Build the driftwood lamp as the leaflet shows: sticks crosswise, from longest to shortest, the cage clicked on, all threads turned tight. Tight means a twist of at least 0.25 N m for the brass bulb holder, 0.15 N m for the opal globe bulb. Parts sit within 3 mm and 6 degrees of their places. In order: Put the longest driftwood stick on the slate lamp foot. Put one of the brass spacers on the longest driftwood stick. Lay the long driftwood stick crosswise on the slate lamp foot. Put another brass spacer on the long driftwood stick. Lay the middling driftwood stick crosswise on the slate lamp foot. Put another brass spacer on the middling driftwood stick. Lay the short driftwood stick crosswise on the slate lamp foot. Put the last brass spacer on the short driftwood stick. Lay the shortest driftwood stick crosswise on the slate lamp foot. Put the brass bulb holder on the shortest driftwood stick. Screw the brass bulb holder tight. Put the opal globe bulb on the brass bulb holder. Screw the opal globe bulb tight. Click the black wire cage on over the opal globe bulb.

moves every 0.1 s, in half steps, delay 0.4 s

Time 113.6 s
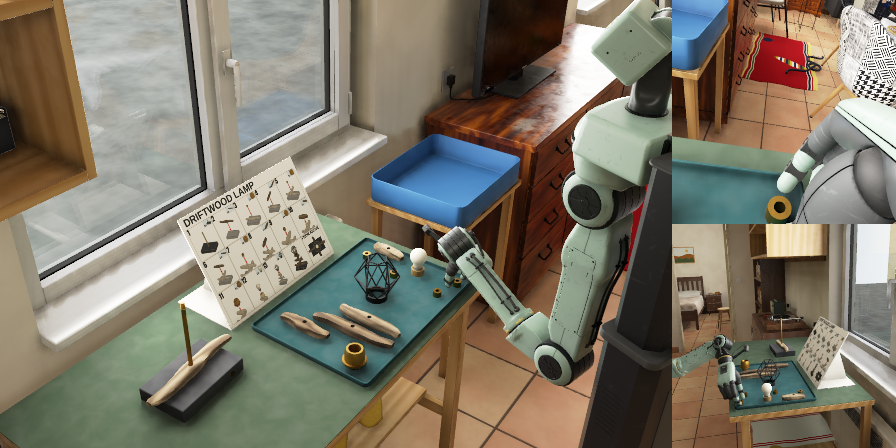C531 R579793656479593529581500559018t519530649i520583650m508552589r486548580e621773557

Rt500506500i501495500m500500501
Rt500502499i500499500
Rt500507497i501494498m500500499r500500499
Rt500513496i501488496m500500496r500500496
Rt500511497i501489497
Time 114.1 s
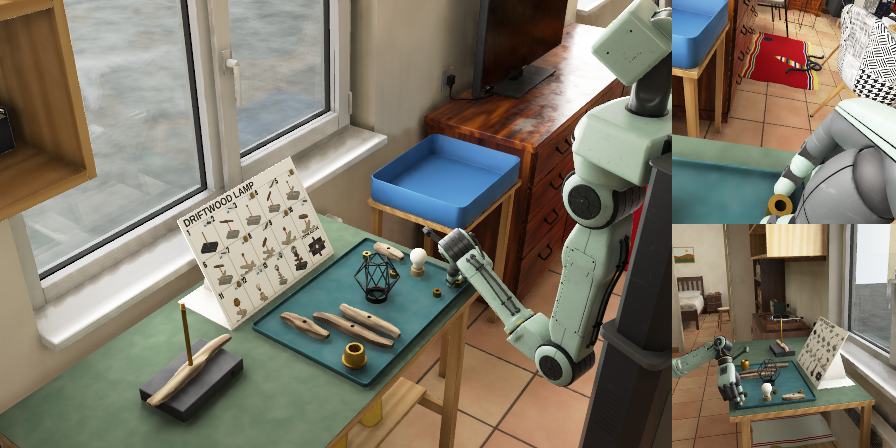C531 R579794656478593529581500559007t520538649i521576650m508552589r486548580e621773556

R500498500t500507498i501494498m500500496r500500496
R500486500m500500496r500500497
R496470497500498500500m500500496r500500497
R479454482500490500500m500500496r500501497
R460444465499480498500
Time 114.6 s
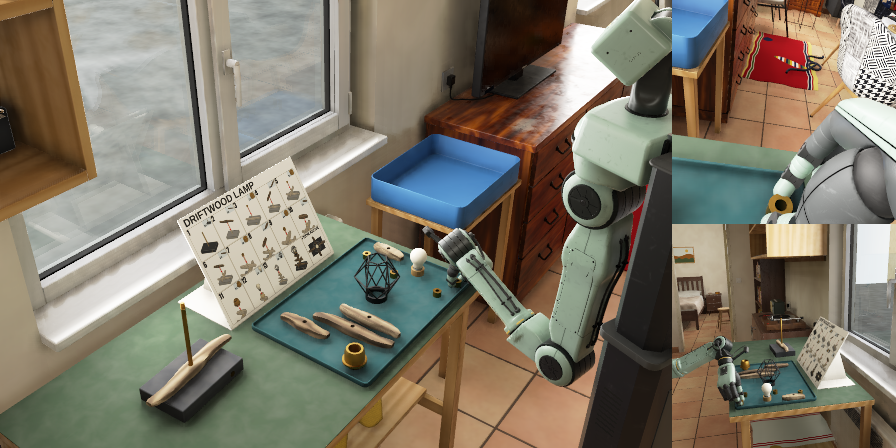C531 R579794656479593530581500559005t520539649i521574650m508552586r486549576e621773556

R441452453499472498500i501493498m500500496r500501497
R429464444498466501500t501509498i501491498r500501497
R424470439498462501500t501510497i501490497m500501497r500501497
R423470438498462501500t501512497i501488497m500501498r500501498
R423470438498462501500t501513496i502487496m500501498r500501498
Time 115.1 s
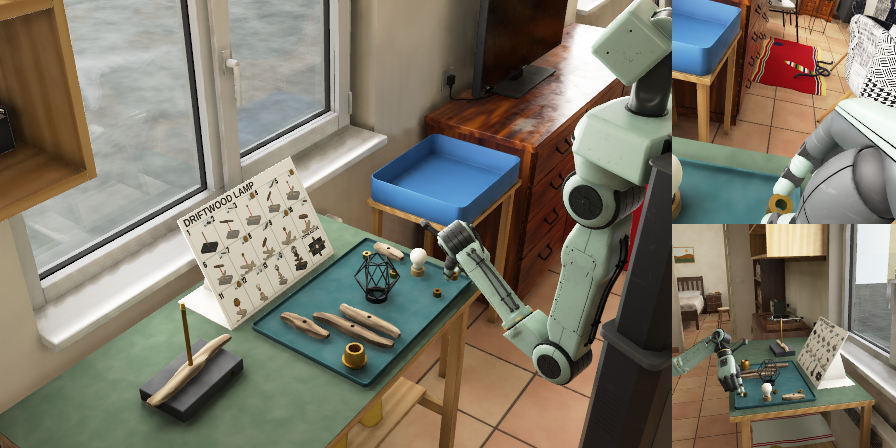C531 R575785652477593528576500565005t520539648i521575650m508552581r486549572e620773558

R422470438498460501500t501515496i502485496r500501499
R423470440499460503500
R423470440499462503500
R422470438498462501500
R422470438498462501500
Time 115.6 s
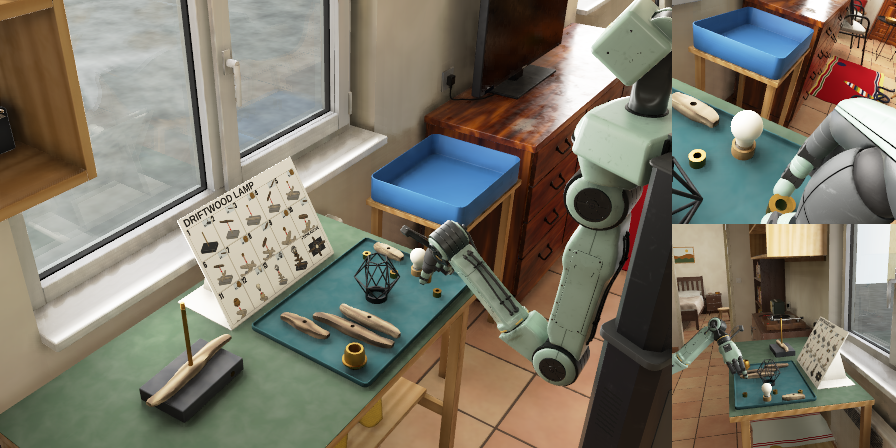C531 R554776635470593519551499586005t520540648i521574650m508553576r486551568e619773557

R420468439498462501500
R418468440498464501500
R417468441498468501500
R413468443498470501500
R411468447498474501500
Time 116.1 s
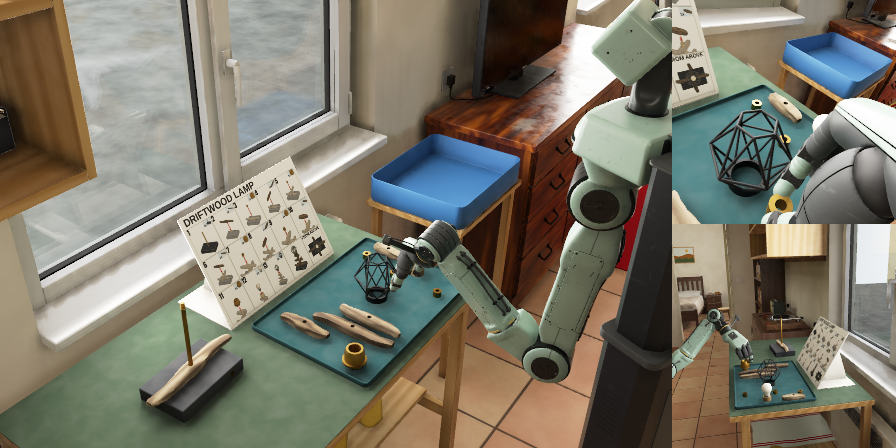C531 R535768620465593508521499598005t520540649i521574650m508554576r486552567e612772559

R410468450498480501500
R407468454498484501500
R406468456499488503500
R407468461
R404468464498498501500
